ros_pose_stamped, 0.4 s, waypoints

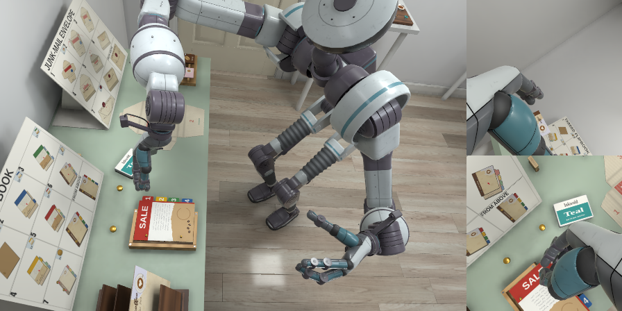R 789 48 930, 34 68 -65, 0 -70 -72, 6, tips 26 69 145, 30 97 155, 6 93 155. L 515 418 1033, 65 -76 8, -75 -65 -13, 119, tips 21 13 152, 30 -130 154, 6 -130 154. Base. Camera 929 509 1773, -41 -42 -81, -84 52 15
right_pose: {position: {x: 0.7893, y: 0.0482, z: 0.9297}, orientation: {x: -0.907, y: 0.066, z: -0.161, w: 0.385}}
right_gripper: {position: 0.0061}
right_thumb: {thumb_x: 0.0261, thumb_y: 0.0686, thumb_z: 0.1446}
right_index: {index_x: 0.0299, index_y: 0.0974, index_z: 0.1550}
right_middle: {middle_x: 0.0060, middle_y: 0.0928, middle_z: 0.1550}
left_pose: {position: {x: 0.5152, y: 0.4177, z: 1.0333}, orientation: {x: 0.595, y: -0.326, z: 0.686, w: 0.262}}
left_gripper: {position: 0.1190}
left_thumb: {thumb_x: 0.0214, thumb_y: 0.0135, thumb_z: 0.1519}
left_index: {index_x: 0.0299, index_y: -0.1296, index_z: 0.1536}
left_middle: {middle_x: 0.0058, middle_y: -0.1301, middle_z: 0.1545}
base: {forward: 0.0000, left: 0.0000, turn_left: 0.000}

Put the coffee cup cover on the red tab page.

right_pose: {position: {x: 0.8302, y: 0.1547, z: 0.9534}, orientation: {x: -0.877, y: -0.058, z: -0.353, w: 0.321}}
right_gripper: {position: 0.0055}
right_thumb: {thumb_x: 0.0261, thumb_y: 0.0690, thumb_z: 0.1448}
right_index: {index_x: 0.0299, index_y: 0.0975, index_z: 0.1550}
right_middle: {middle_x: 0.0059, middle_y: 0.0927, middle_z: 0.1556}
left_pose: {position: {x: 0.5154, y: 0.4184, z: 1.0328}, orientation: {x: 0.596, y: -0.326, z: 0.686, w: 0.262}}
base: {forward: 0.0001, left: 0.0002, turn_left: 0.001}
